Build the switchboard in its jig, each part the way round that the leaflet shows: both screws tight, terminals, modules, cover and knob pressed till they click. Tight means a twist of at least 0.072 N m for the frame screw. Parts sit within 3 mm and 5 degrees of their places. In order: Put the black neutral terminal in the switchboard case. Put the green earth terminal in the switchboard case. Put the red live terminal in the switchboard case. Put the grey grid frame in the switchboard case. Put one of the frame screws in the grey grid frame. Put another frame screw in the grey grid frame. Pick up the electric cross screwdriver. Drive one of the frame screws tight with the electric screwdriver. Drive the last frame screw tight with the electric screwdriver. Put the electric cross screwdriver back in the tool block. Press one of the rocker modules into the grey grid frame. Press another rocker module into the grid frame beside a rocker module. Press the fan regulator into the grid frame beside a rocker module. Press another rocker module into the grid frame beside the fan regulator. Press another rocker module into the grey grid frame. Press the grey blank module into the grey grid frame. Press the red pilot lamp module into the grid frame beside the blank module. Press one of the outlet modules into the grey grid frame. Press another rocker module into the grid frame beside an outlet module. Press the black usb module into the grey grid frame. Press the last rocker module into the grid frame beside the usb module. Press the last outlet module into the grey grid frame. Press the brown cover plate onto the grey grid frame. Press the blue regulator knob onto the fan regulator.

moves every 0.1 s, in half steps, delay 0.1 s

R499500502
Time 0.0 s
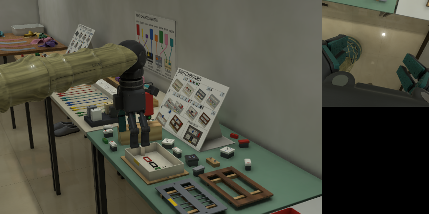C519 R479621528499600500533500406112e408560432

R499496502
R499486502e500486500
R499472502e500472500
R499458502e500462500
R499450502e497458501
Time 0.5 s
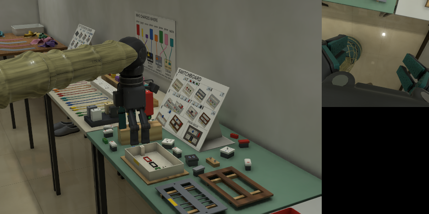C519 R479617528499600500533501406112e408555432

R499454502e497458501
R497460501e500462500
R499460502e500462500
R500462500e500462500
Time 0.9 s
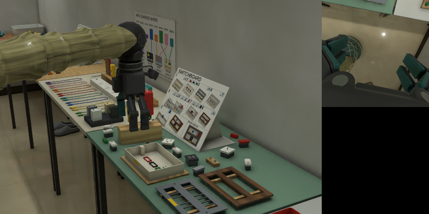C519 R479607528499600500533501406112e408546432

R499462502e500462500
R499462502e500462500
R499462502e500462500
R499462502e500462500
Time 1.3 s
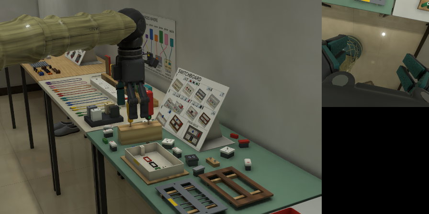C519 R479599528499600500533501406112e408538432

R499462502e500462500
R499462502e500462500
R499462502e501464498
R497462501e501462498
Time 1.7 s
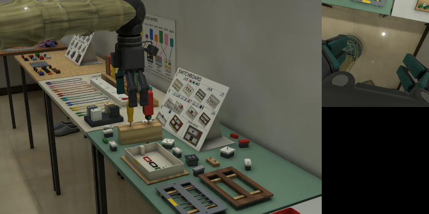C519 R479591528499600500533501406112e408530432

R497466501e501460498
R499476502e503470499
Re502486501
hold
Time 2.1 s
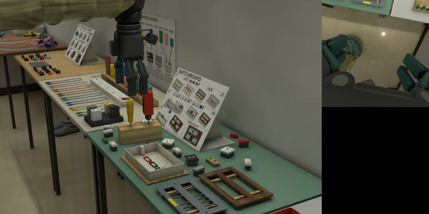C519 R479585528500600500533500406112e408523432

hold
hold
hold
B501500501
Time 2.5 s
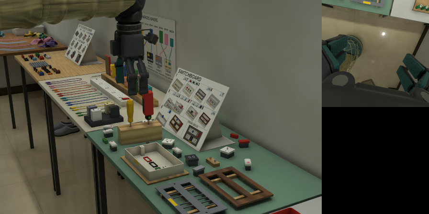C519 R479585528499600500533501406112e408523432

B507500506
B518500517
B531501529
B542501539
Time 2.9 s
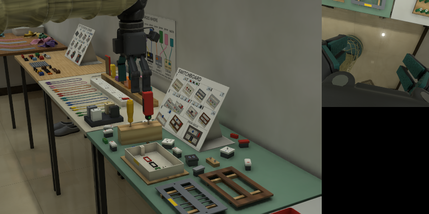C519 R484584536500600501536501407112e422524440

R509504512 B551502546
B557503552
B560503554
B559503552
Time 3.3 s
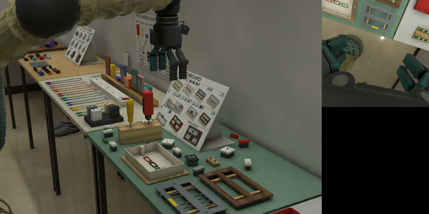C519 R510585573499600500550501413112e463523470

B555503550
B548502543
B539501533
B526501523
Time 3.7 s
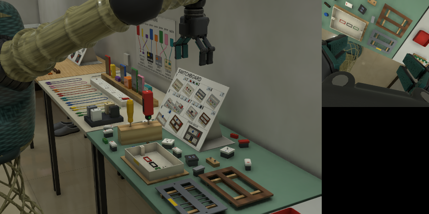C519 R529585612499600500561500421112e494523500

R493496490 B513500512
hold
R492494494
R496496499
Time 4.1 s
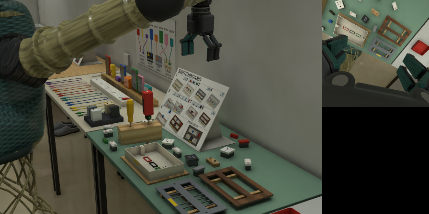C519 R532585619499600500563500423112e498523504

hold
hold
hold
hold
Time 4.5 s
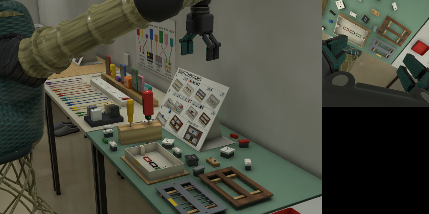C519 R532585619499600500564501423112e498523504

hold
hold
R488506517500498500481
R475514535500494500462
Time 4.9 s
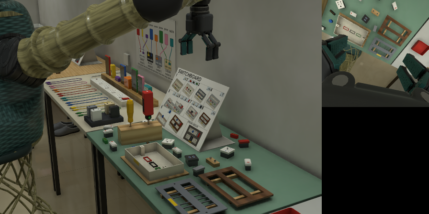C519 R531585620499600500564501423112e498523505

R458524560500488500500
R442530584500484500460e521466568
R432536596500478500481e524464585
R429540602500474500476e524464597
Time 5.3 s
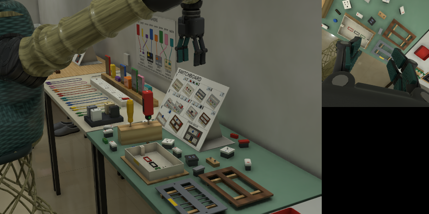C519 R522591634499600500571500430054e502515520

R427542600500474500500e523468605
R426542602503472500500e522474609
R427548600503470500500e522484612
R430558598501468501500e522494615
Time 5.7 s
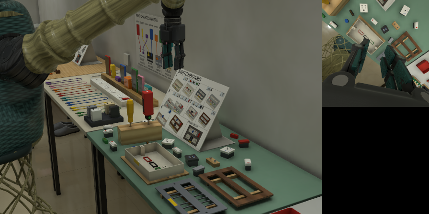C519 R506600655500600499584499445036e507509544

R435570591501466501500e522506615
R442584584503466500500e522518609
R449596571503468500500e522530604
R456604561501468501500e522540601
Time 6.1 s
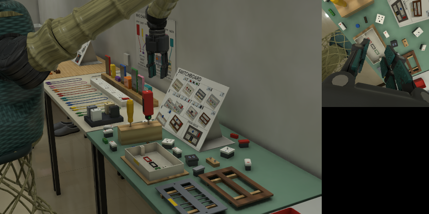C519 R493616674500600499595499468036e511512569

R464612552501468501500e521548591
R469620543503468500500e520556584
R475624532503470500500e520564575
R480624525503472500500e518568568
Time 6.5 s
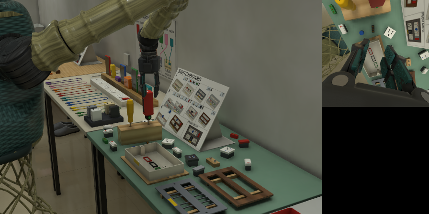C519 R486641685500600499600500491036e516524589

R487628518503474500500e516572563
R491626514503476500500e513572557
R494610508503480500500e510566545
R497594503501484499500e508558537
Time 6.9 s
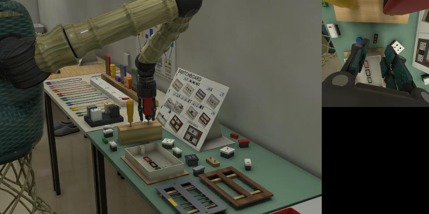C519 R483668689500600499600500509036e518539602

R500572500501490499500
R500552500501494499500
R500528500
hold
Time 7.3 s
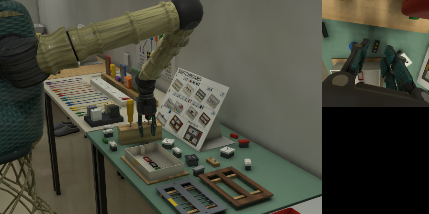C519 R483683689500600499599500516036e519546607

hold
hold
R503516497
R507534496501500501500e506528500
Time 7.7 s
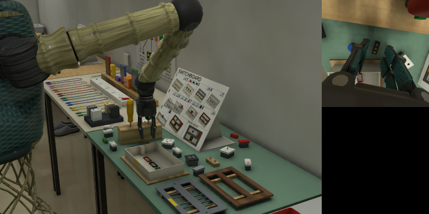C519 R483683689500600500599500516036e519546607

R506542497e507534502
R501540499e503532511
R499528501
R497518500500500500470
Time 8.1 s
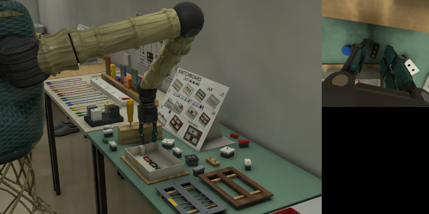C519 R484692688500600500599500516036e520553609

hold
hold
hold
R500500500
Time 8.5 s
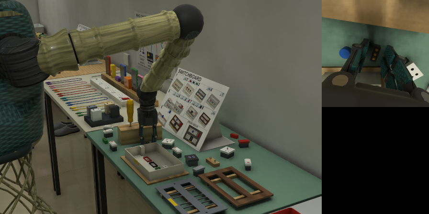C519 R484693688500600500599500516036e520553609

hold
hold
hold
hold
hold
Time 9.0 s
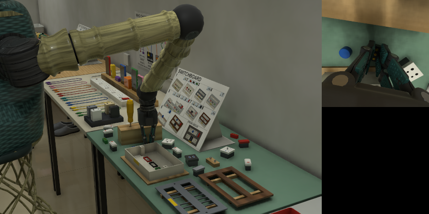C519 R484693688500600500599500516013e520553609

R500478500
R500454497
R502430479e504454455
R505424453e507450432
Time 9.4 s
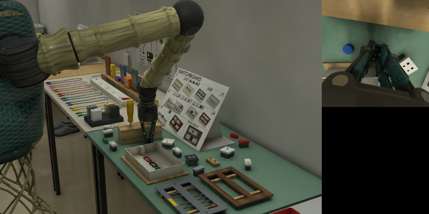C519 R484685687500600501599500516013e520547604

R510442415e510454407
R516470384e512468388
R518500369499496501500e514488381
R518518366497490500500e512502383
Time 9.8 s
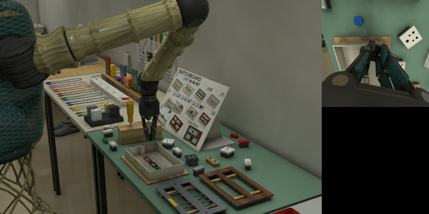C519 R487677664499600501598500517013e522540581

R515536377497470500500e508512404
R512544403499452499500e504516432
R507546441499460499500e505520470
R501542475497480500500e506522500
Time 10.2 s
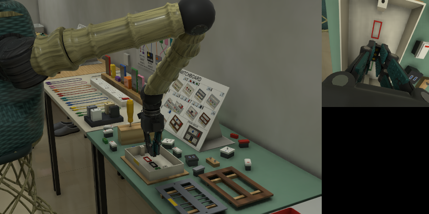C519 R490685643500600501591500542013e524543565

R500526494497492500500e504514510
Re501504504
hold
hold
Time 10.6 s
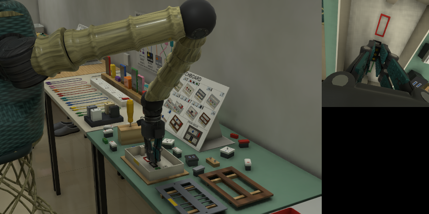C519 R490689642500600500589501545013e524545566

R497500500
R497504500
R497508500
R497508500
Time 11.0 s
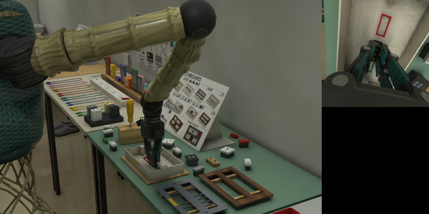C519 R489690642500600500589501545013e525545567

R499508501
R499510501
R500510500
R500510500
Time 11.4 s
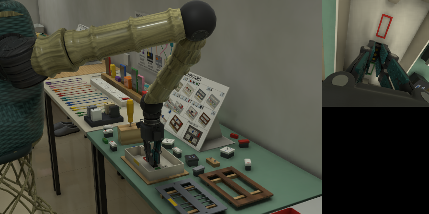C519 R489692642500600500589501545013e525547568

R500510500
R500514500
R500518500
R500522500
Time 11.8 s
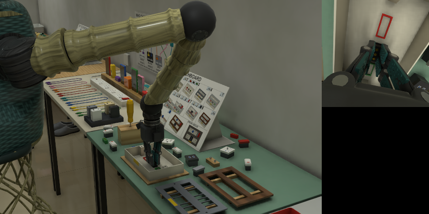C519 R489692642500600500589500545013e525547568

R501500501
R500500500500500500500
hold
hold
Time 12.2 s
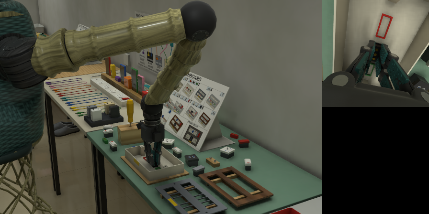C519 R490692642500600500589500545013e525547568

hold
hold
hold
R500500500500500500511
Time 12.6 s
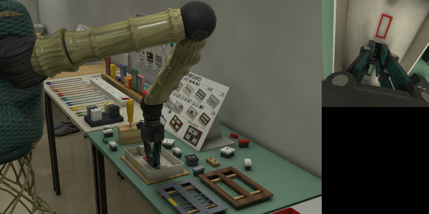C519 R489692642499600500589500545013e525547568

hold
hold
hold
hold
R499484501
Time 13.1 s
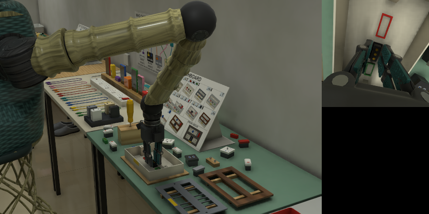C519 R489692642499600500589500545024e525547568

R497464503
R488438511500500500503e490462487
R475420524500500500512e486452497
R455418549e484450532
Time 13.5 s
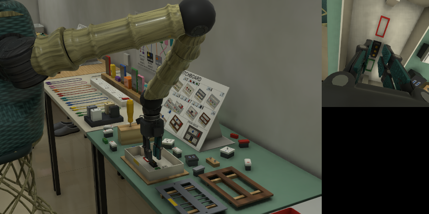C519 R488683644499600500589500545029e523539566

R435430574e486456569
R422450592e485470603
R413466597e482482620
R410480597499502501500e476492628
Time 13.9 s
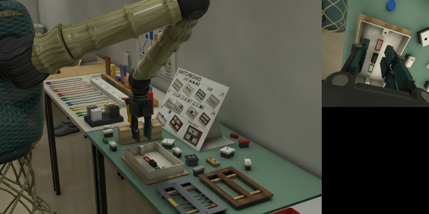C519 R474669660500600500589500545036e519531586

R412488599500502500500e472500630
R410496600e468508628
R410502600e462514625
R412512599e458524624
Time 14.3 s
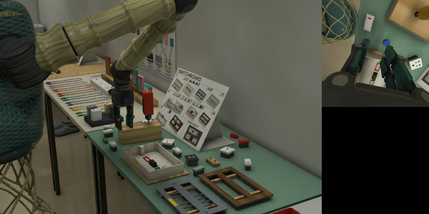C519 R455667682501600499590500544036e512532615

R415524596e455532618
R428542581e458542604
R445558561e467552584
R468558536e482548553
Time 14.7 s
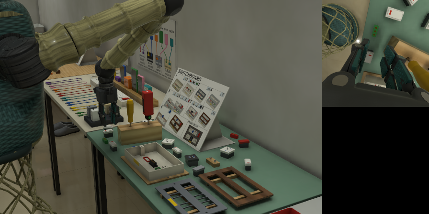C519 R438673700501600499590500544036e503541638

R488548514e494540528
R501528501e500522508
R503512500
hold
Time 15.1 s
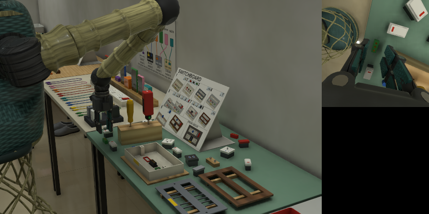C519 R435682703500600500590500544036e501546642

hold
R499518499
R499536496
R499546499
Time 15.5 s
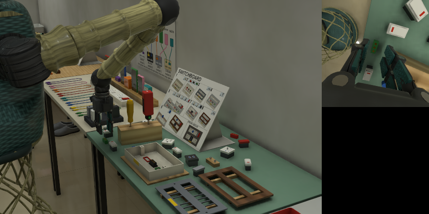C519 R435685703500600500590500544036e501548644

R499544501e501536510
R499532499
R501518499500500500470
hold
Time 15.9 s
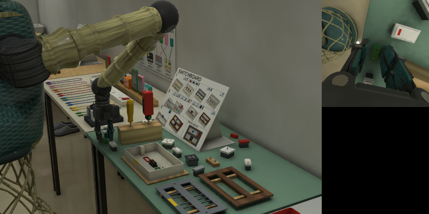C519 R435693703500600500590500545036e501554645

hold
hold
hold
hold
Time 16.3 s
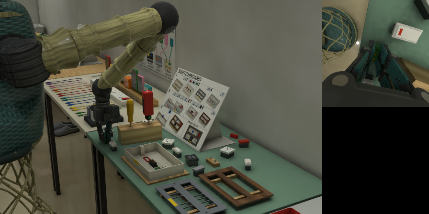C519 R435693703500600500590500545013e501554646

R499480499
R503458492
R518442464e522452454
R533438430e535444424
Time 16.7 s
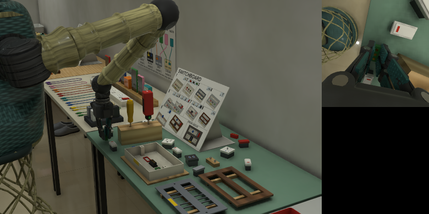C519 R436685700500600500590500545013e503547641

R549446403e544444402
R562458388e548450385
R574474387e548462376
R584490391e544474372
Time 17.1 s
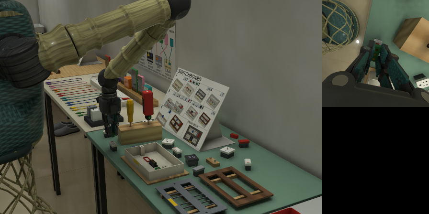C519 R449676677500600501589500545013e513537616

R593502397e539484368
R598506397e531488368
R600506399e524488366
R601506400e516490363
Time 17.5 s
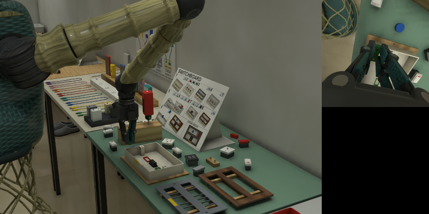C519 R470677655499600500590500545013e520534587

R600510402e507494369
R597516404e503500376
R585530418e502514401
R569544434
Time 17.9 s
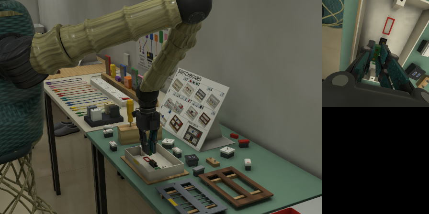C519 R490680635499600501590501545013e521535560

R542548460
R517542486
R501526499
hold
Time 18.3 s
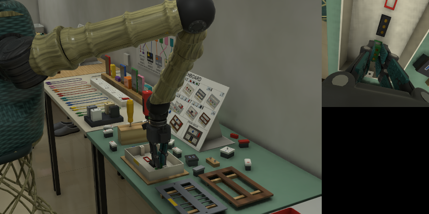C519 R495689630500600500590501545013e523539558

hold
hold
R500500500
R501504501500498500500
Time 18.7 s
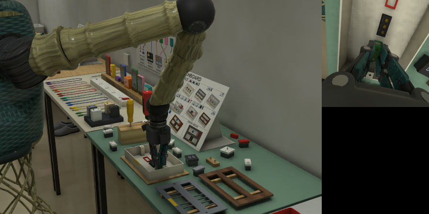C519 R495689629500600500590500545013e522539558

R501508501
R500508503
R499508501
R500510500
